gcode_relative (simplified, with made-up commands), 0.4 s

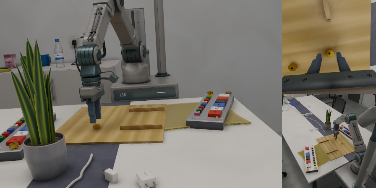R 631 -124 50, 0 0 -100, 98 -20 0, 40. Base. Camera 1643 87 355, -97 -4 -22, -3 100 -7

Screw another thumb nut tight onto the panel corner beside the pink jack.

G91 G1 X0.3 Y-0.1 Z-18.6
